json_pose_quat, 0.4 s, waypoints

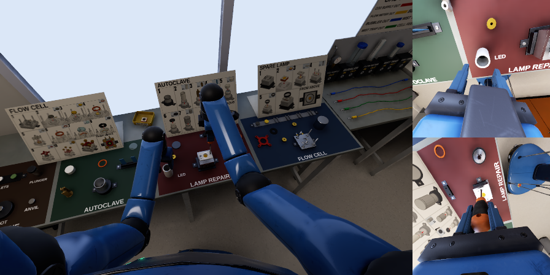R 581 14 241, 0 0 -100, -99 -14 0, 32. L 496 214 112, 0 1 -100, -4 -100 -1, 56. Base. Camera 101 4 910, 57 3 -82, 6 -100 0
{"right": {"position": [0.581, 0.014, 0.241], "rotation": [0.001, -0.753, 0.657, -0.002], "gripper": 0.032}, "left": {"position": [0.496, 0.214, 0.112], "rotation": [0.004, -1.000, 0.022, 0.000], "gripper": 0.056}, "base": [0.000, 0.000, 0.000]}

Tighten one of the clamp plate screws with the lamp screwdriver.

{"right": {"position": [0.583, 0.013, 0.238], "rotation": [0.001, -0.359, 0.933, 0.001], "gripper": 0.000}}
